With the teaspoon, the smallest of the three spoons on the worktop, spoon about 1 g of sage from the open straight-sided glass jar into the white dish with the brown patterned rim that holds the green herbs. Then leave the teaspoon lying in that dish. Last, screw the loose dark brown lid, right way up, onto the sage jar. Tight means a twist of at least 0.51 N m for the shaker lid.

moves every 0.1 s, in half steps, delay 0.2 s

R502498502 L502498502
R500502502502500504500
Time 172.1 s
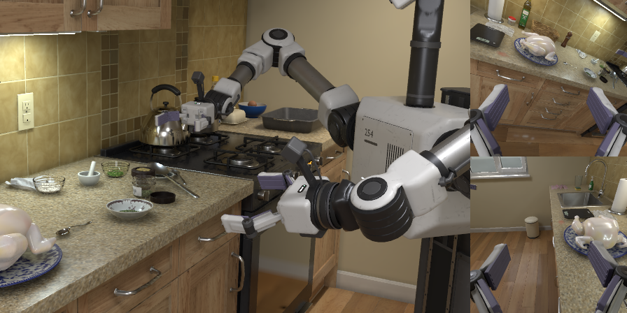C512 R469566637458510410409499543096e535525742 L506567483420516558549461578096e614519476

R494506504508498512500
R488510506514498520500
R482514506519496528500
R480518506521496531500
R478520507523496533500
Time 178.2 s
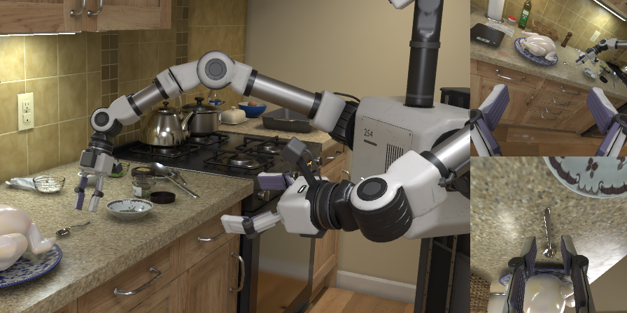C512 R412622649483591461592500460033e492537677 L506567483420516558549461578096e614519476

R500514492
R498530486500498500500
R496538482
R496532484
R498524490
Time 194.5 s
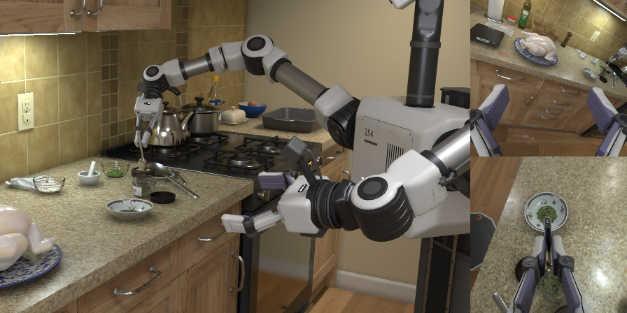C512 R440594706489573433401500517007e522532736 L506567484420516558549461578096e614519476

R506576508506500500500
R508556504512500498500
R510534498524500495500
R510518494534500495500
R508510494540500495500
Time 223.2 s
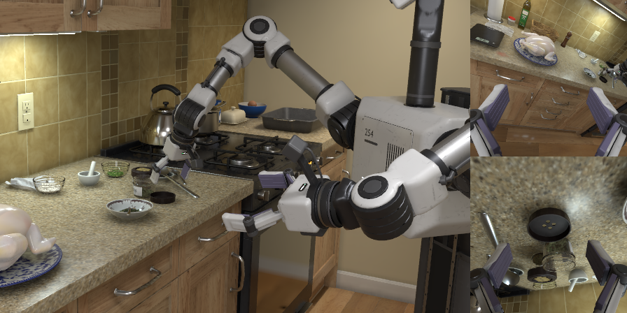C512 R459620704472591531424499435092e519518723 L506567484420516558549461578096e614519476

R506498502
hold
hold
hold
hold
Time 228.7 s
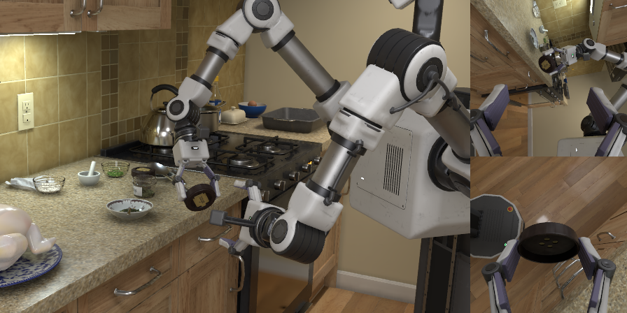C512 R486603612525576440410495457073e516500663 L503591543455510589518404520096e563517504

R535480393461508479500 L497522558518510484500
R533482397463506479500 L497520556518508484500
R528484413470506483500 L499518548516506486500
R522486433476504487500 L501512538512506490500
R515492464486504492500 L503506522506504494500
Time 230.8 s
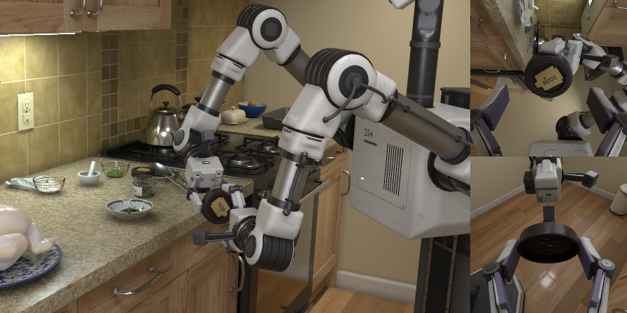C512 R496598578532542415406500465073e518507637 L499598569465500594500400500096e545524529

L493498524
L496498516
L500498510
hold
hold
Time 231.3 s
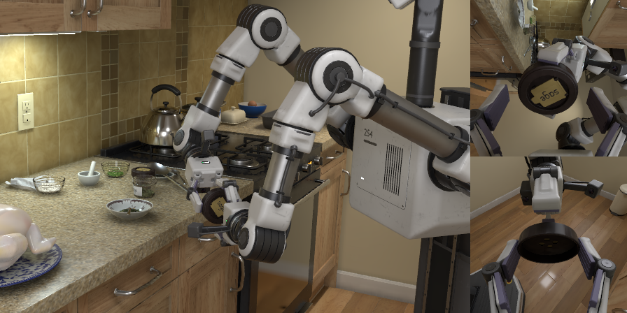C512 R496598578532542415406500465073e518507637 L497598576465500594500400500096e543524537

L502500500500500500464
hold
hold
hold
hold
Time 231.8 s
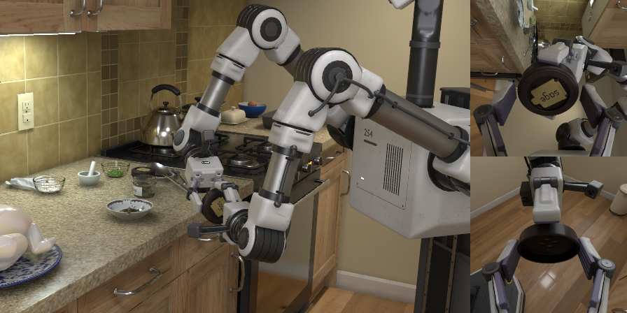C512 R496598579532542415406500465073e518507637 L497598576465500594500400500073e543524537

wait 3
R502498500500500500521
hold
hold
L502498502
hold
hold
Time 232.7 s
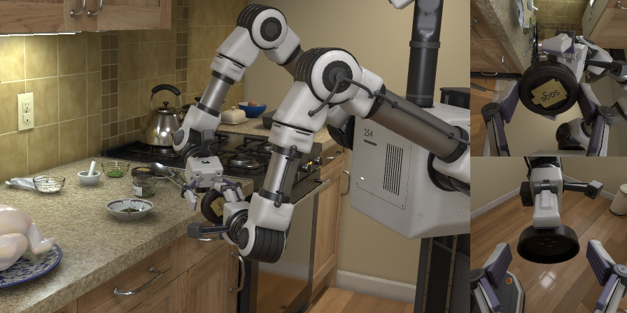C512 R496597578532542415406500465094e518507637 L497598576465500594500400500073e543524537

R498494512
R493484530
R481476554500496500500
R474470577502488502500
R472478583504478504500
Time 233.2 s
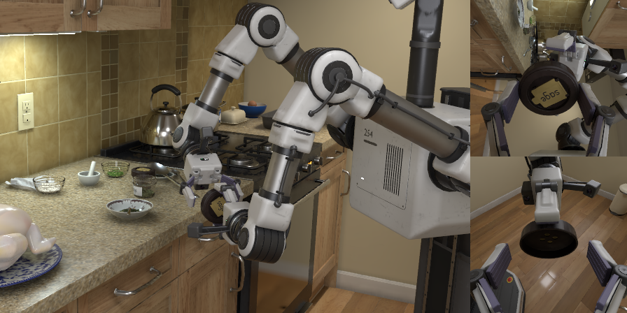C512 R494595584533542415407500464094e516505644 L497598576465500594500400500073e543524537

R478494571506470506500
R483508558510462508500 L500498498498502502500
R487512550510458508500 L498498492496504506500
R489514546510458508500 L494496488492508508500
R489514548510458506500 L492496486486512512500
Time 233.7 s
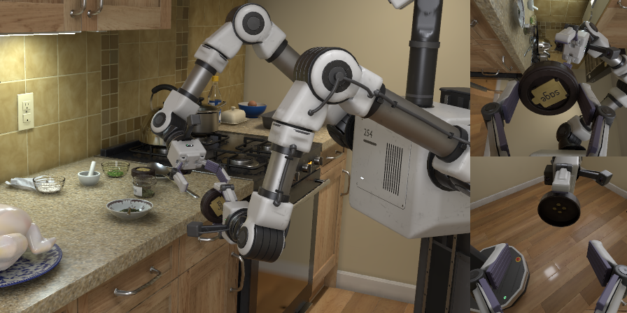C512 R488594601551548428419498441094e509508659 L496598576466501594501400502073e543524536

R489514548510458506500 L488494486484514514500
R489514550508458506500 L488494486484514514500
R489514548508458506500 L488494486484512512500
R489514548508456506500 L488496484482512514500
R489514548506456504500 L488496484482514514500
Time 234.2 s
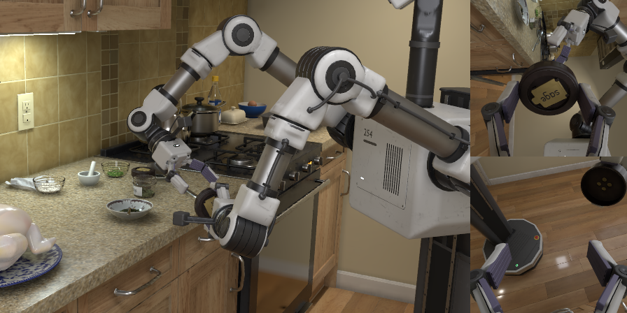C512 R485597613569555454444500417094e504515658 L493597572476510597513402513073e544523534

R489512548506458504500 L488496484484514514500
R487512548506458502500 L488494486484514514500
R487512548506456502500 L488494486484512514500
R489514548506456502500 L488496484484512514500
R489514546506456502500 L488496484484514514500
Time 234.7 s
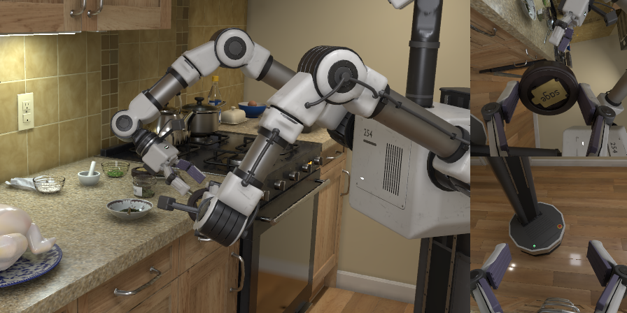C512 R481601626579559483478503403094e500523654 L489596568486521597528407524073e544523533

R487512548506456502500 L488496484484514514500
R487512548504456500500 L488494486484514514500
R487512548504456500500 L488496486484512514500
R487512548506456500500 L488496486484514514500
R487512548506456500500 L488496484484514514500
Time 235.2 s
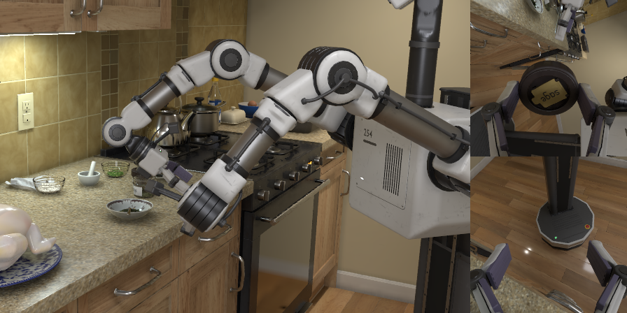C512 R477604638579559515514506401094e498528650 L485595565494533594542415532073e544523532

R487512548504456498500 L488496484484514512500
R485512548504456498500 L486496484484512514500
R485512548506456498500 L486494486484512514500
R485512548506456498500 L488494486482514514500
R485512548504456498500 L488494484482514514500
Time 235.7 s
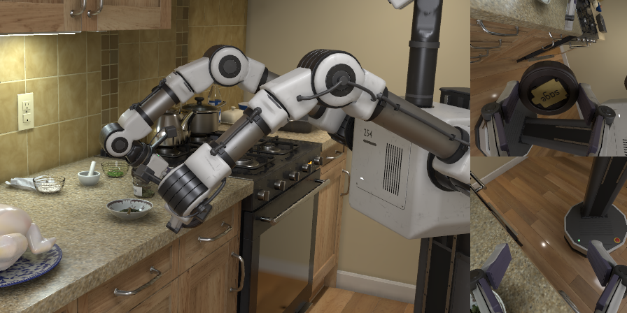C512 R473608650569557544548509413094e497531647 L481595561500545589556426537073e543525533

R485510546504456498500 L488496484484514514500
R485510546506456498500 L488496484484512514500
R483510546506456498500 L488496484484512514500
R483512546506456498500 L486494484484514514500
R483512546506456498500 L488496486484514514500
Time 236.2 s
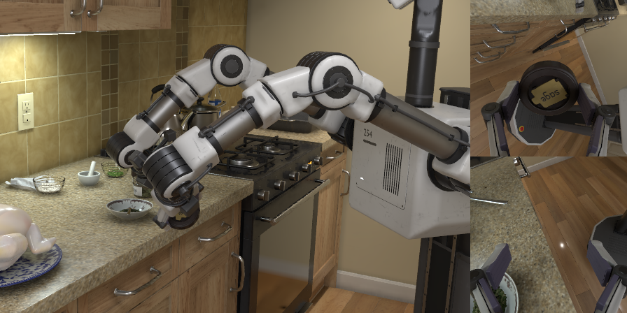C512 R469611662550553568576511436094e499530645 L477594557504558582569439540073e542526534

R483512546506456496500 L488496484484514514500
R483510546506458496500 L488496484484512514500
R483510546506458496500 L488496484484514514500
R483510546506458496500 L486496486482514514500
R483512544506458496500 L486496486482514514500
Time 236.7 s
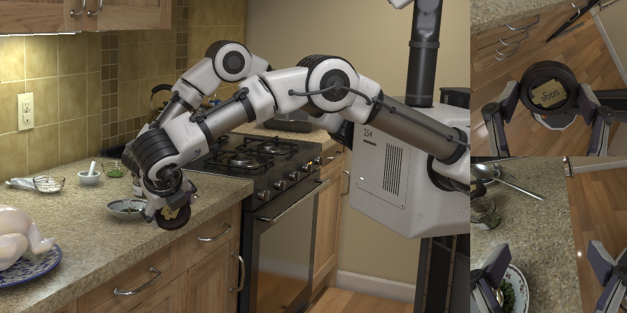C512 R464614675524548584594510468094e499527646 L473593553506569572580454538073e541527534

R483512544506456498500 L488494484484512514500
R483512546506456498500 L488494484484512514500
R483510546508456498500 L488494484484514514500
R483510546508458498500 L488496484482514514500
R483512544508458498495 L488496484484514514500
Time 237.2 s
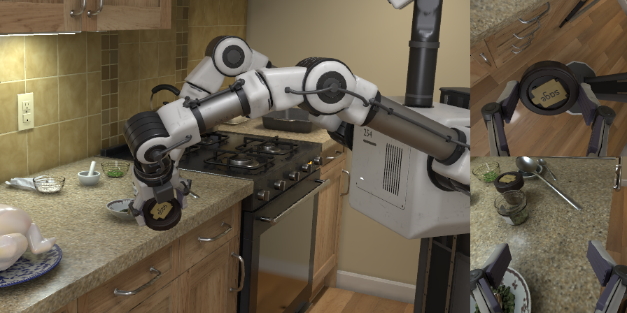C512 R459617686493543590600508504094e499525652 L469592549505579561590470533073e540529536

R483512544508458498500 L486496484484512514500
R483512544508458498493 L486496484484512514500
R483510544508458498500 L488496484482514514500
R483510544510458498497 L488494484482514514500
R485512544508458500500 L488494484484514514500
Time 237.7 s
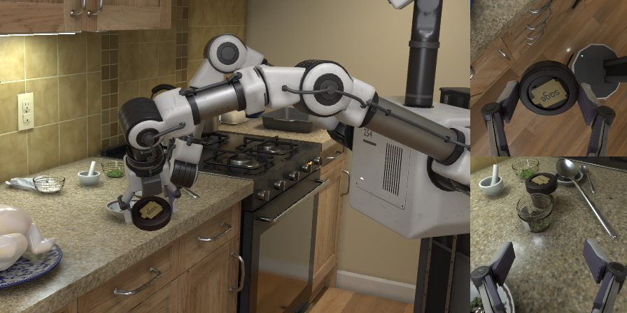C512 R454621698462538585592504539087e497525665 L464592545501587549596485525073e540529537

R487512540508462500500 L490496484486512512500
R489508532506468500500 L494498486488510510500
R495504520506478500500 L496496490492506508500
hold
R502498500
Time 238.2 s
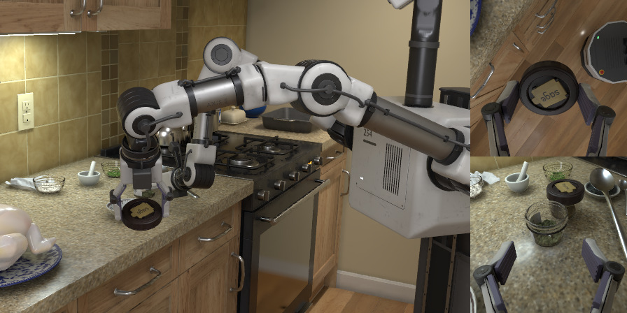C512 R450624707440534572577500564084e496529686 L461591542496592539599497516073e539529538

L506500498500500500500
hold
hold
hold
R504496500 L506498500
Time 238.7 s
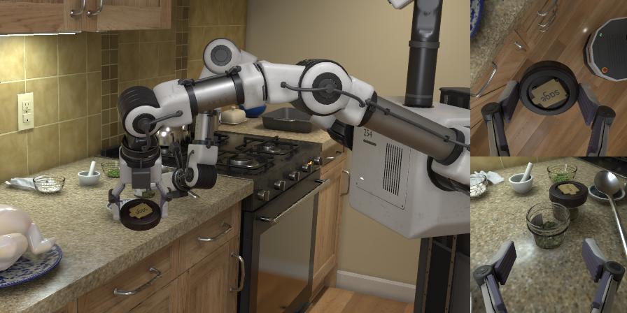C512 R450624707439534572576500565084e496530687 L461591541496592539599497516073e540529539

L508498500
hold
hold
hold
hold
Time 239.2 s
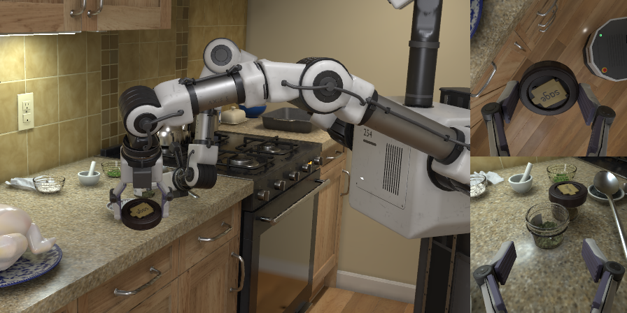C512 R450624707439534572576500565084e496530687 L461591541496592539599497516073e540528539

hold
hold
hold
hold
hold
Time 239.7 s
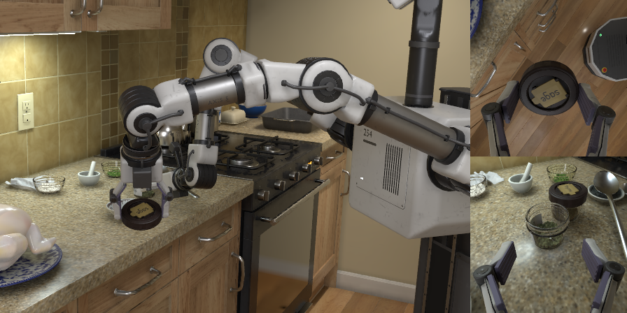C512 R450624707439534572576500565084e496530687 L461591541496592539599497516073e540529539

hold
hold
R494508510
R485518520
R477524529
R473520531
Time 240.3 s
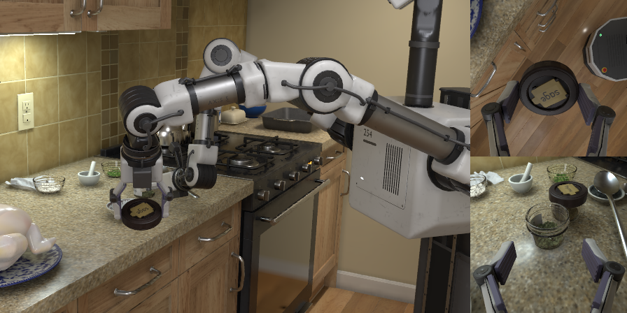C512 R449625708439534572576500565084e495532689 L461591541496592539599497516073e540529539

R477516531
R479510527
R485508520
R488506514
R494502508
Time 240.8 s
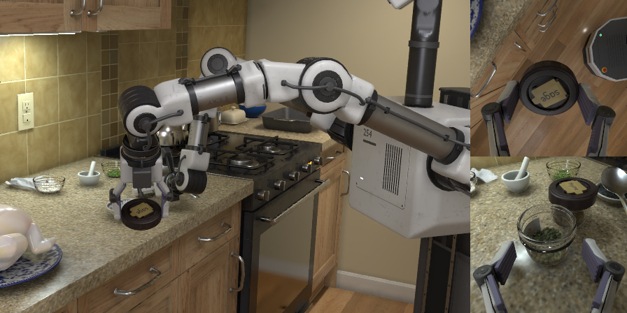C512 R442630716439534572576500565084e495537695 L461591541496592539599497516073e540528539

hold
hold
R504496498500500500462
hold
hold
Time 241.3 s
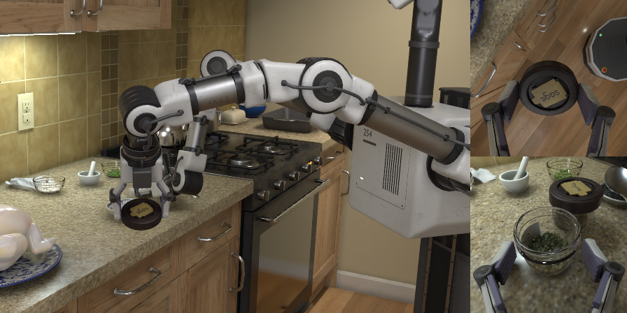C512 R441631718439534572576500565084e494538696 L461591541496592539599497516073e540529539

hold
hold
hold
hold
hold
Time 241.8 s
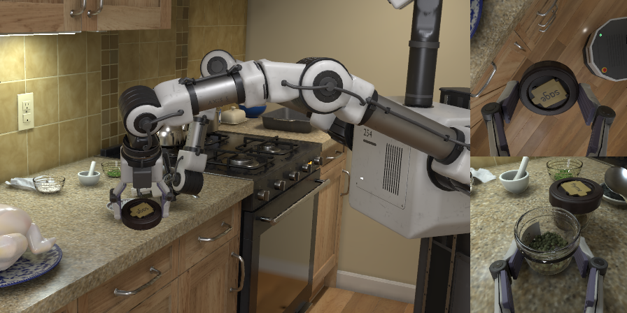C512 R441631718439534572576500565063e494538696 L461591541496592539599497516073e540529539

hold
hold
hold
R502498498
hold
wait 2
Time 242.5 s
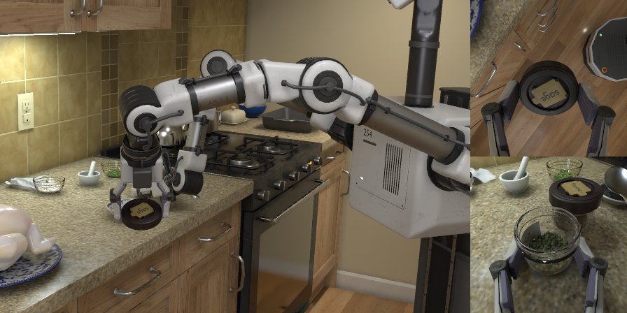C512 R441631718439534572576499565063e494538695 L461591541496592539599497516073e540529539

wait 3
R504480498498500502500
R504460498498502502500
R510440494498508502500
R516432488498518502500
R521448475496530500500 L506498498
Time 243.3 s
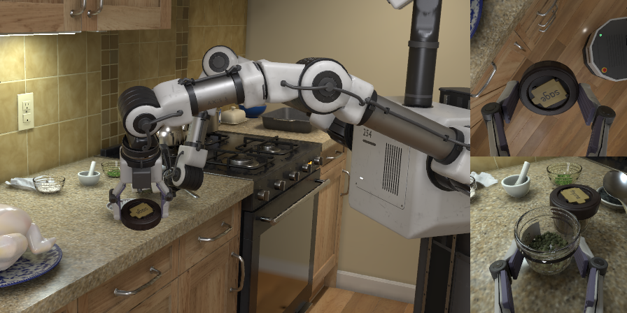C512 R441625717440534573577501563063e497533697 L461591542496592539599497516073e540529539

R525470467494538500500
R527488463494542500500
R527494463494542500500
R529496463494542500500
R531496463492542502500
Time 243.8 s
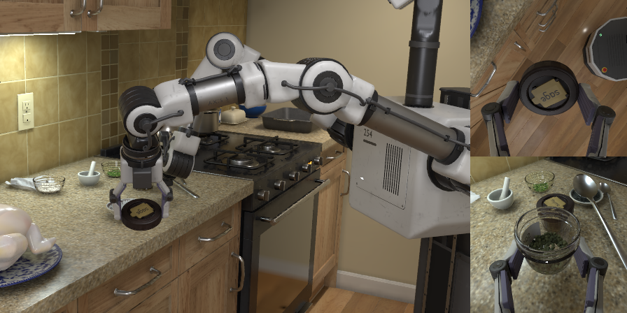C512 R447617710465538586593504537063e497526680 L461591541496592539599497516073e540529539

R531496461492542502500
R531496459492542502500
R533496457492542500500
R533496457492542502500
R533496455492542502500
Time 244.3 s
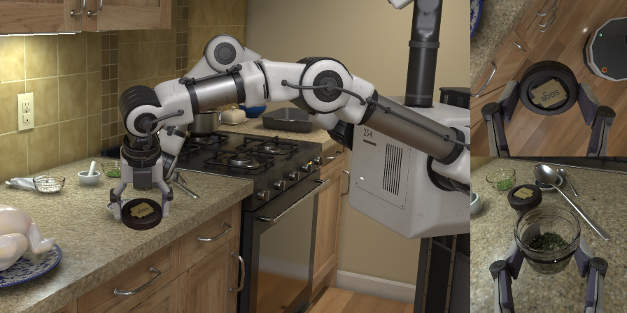C512 R454617700496543590600506501063e496526666 L461591541496592539599497516073e540528539

R533494453494542504500
R535494451494542504500
R537496447492542506500
R537496445492542506500
R537494445492542506500
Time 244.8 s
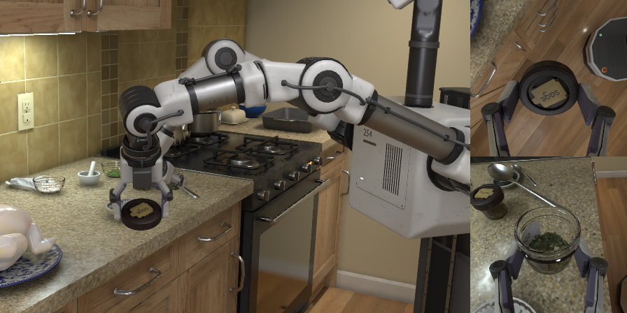C512 R462616688526549583594509466063e496528659 L461591541496592539599497516073e540528539

R537496443494542506500
R535496441494542508500
R532496437494542508500
R532494437494542510500
R530494435496542510500
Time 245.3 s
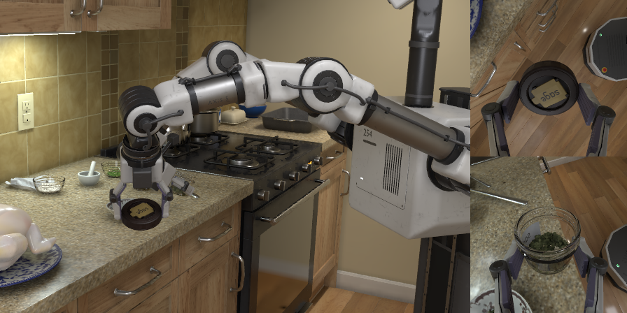C512 R470616674549556567575511435063e497528654 L461591541496592539599497516073e540528539

R528494433496542510500
R526494429496542508500
R524494427496544506500
R520494425498544506500
R518496424500544504500
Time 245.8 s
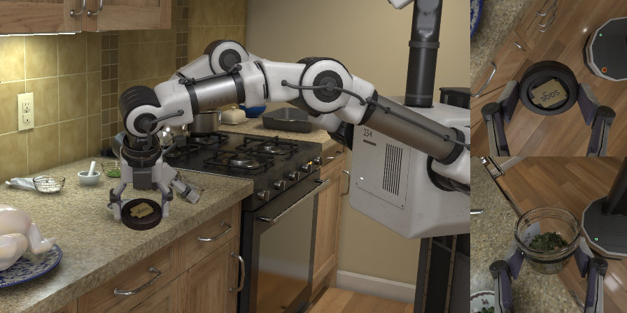C512 R476614657564562545547514413063e498528651 L461591541496592539599497516073e540528539

R516496420500544504500
R514496418498544502500
R510494414498544502500
R506494412500544500500
R502494410500544500500
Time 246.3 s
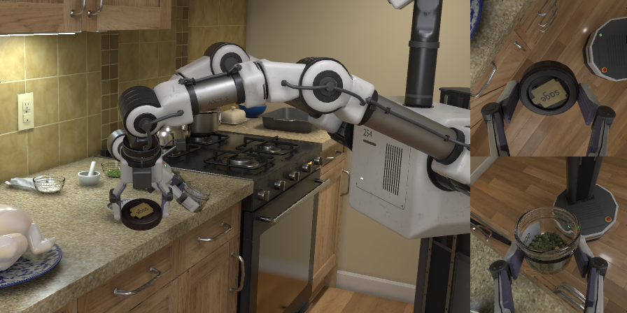C512 R479614636574565519512515402063e498530646 L461591541496592539599497516073e540528539

R498496410500544500500
R496494406498544500500
R494494404498544500500
R490494402500544500500
R486496400500544500500
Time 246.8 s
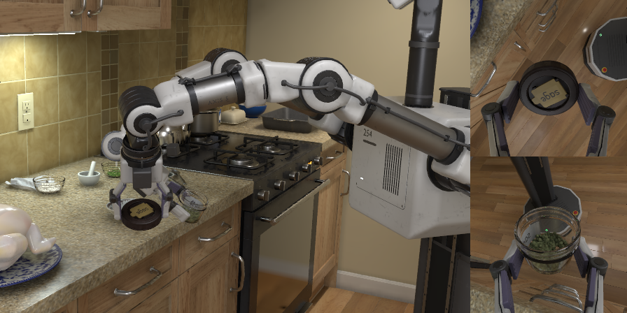C512 R477612613576565491476515404063e499533641 L461591541496592539599497516073e540528539

R481496396498544500500
R477494395498544500500
R475494397498544500500
R473494395498546500500
R471496393498544500500
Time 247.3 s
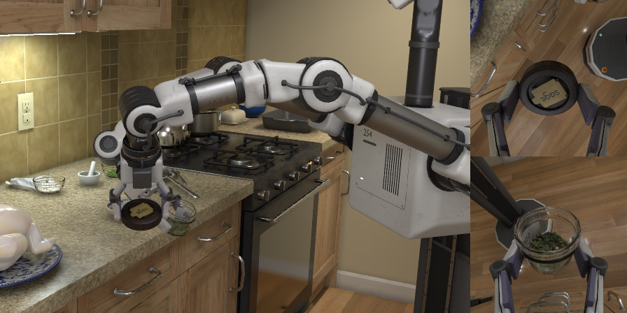C512 R471611587568565465444515419063e499538634 L461591541496592539599497516073e540528539

R469494389500544500500 L504500502
R467496389500544500500 L504508504
R467494391498544500500 L502516506
R472494409498538500500 L502520508500502498500
R478496431498530500500 L500520510
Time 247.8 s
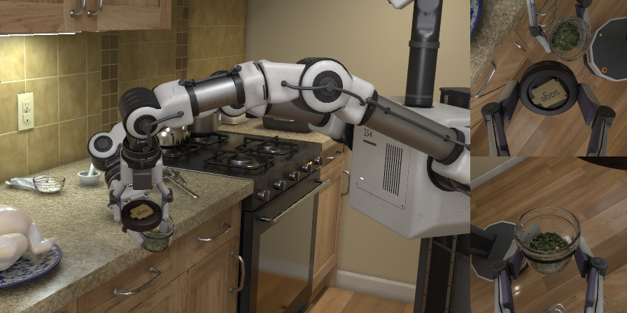C512 R463610560551565444419515444063e501547626 L461593542496592539599497516073e540529539

R489496462498518502500 L502514508
R498500486
hold
R504498504
hold
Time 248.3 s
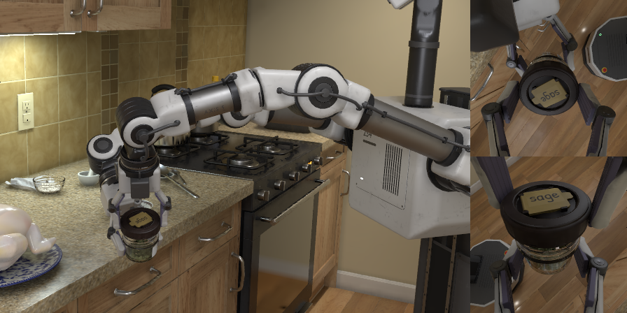C512 R459610550542565437412514456063e502551623 L461596543497592539599496515073e539531540

hold
hold
R506500506
hold
hold
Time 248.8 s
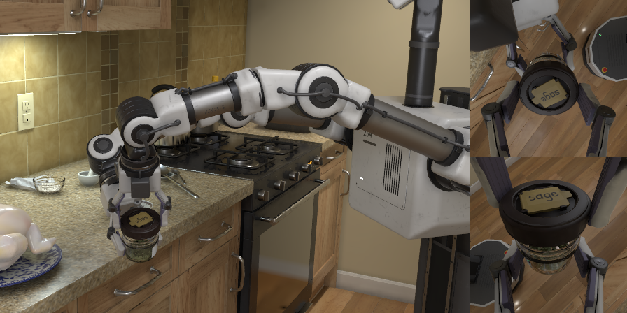C512 R459610550542565437412514456063e502550623 L460596543497592539599496515073e539531539

hold
L502510508498500502500
L502522514
L502528518
L502524514
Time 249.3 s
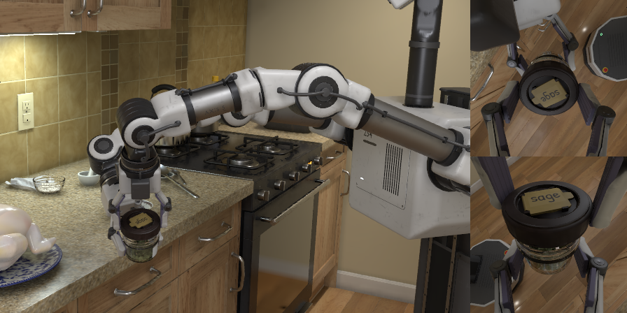C512 R459610550542565437412514456063e502550623 L460598544497592538599497515073e538531540

L504514508
hold
L504500502
hold
hold
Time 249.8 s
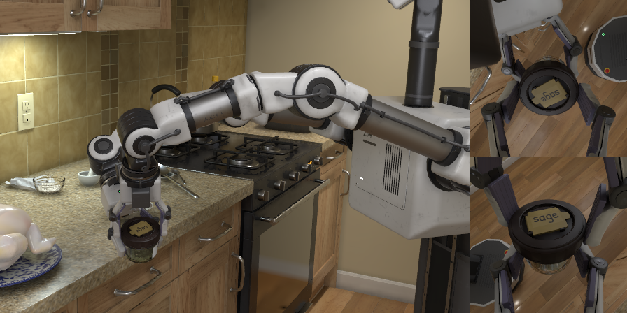C512 R459610551542565437412514456063e502550623 L460601545497592538599497515073e538532541

L504500502500506504500
L504500502498538518500
L504500502497576532500
L504500504495598540500
L504500504495602542500
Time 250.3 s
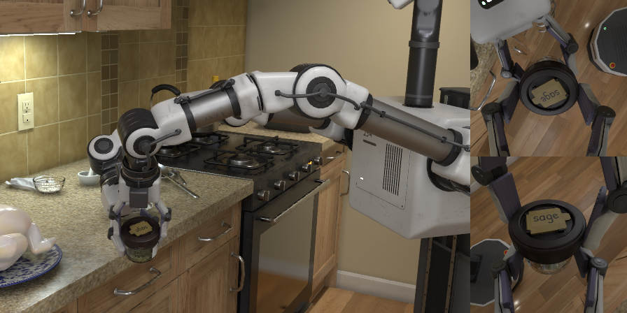C512 R459610550542565437411514456063e502550623 L460601545496592539599508490073e538531541

R504496504500500498500 L504500502495602544500
L504500502495604544500
L504500502495604544500
L504500502495604544500
L504500502495602544500
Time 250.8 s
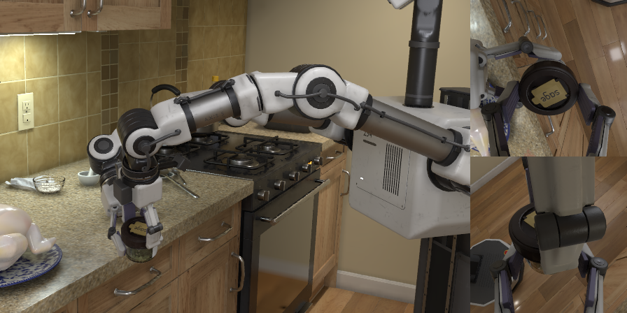C512 R459610551542565437412514455063e502550623 L460601545496592539546536419073e538532541

L504500502495602544500
L504498502493602544500
L504498502493602544500
L504498502493602544500
L504500502495602544500
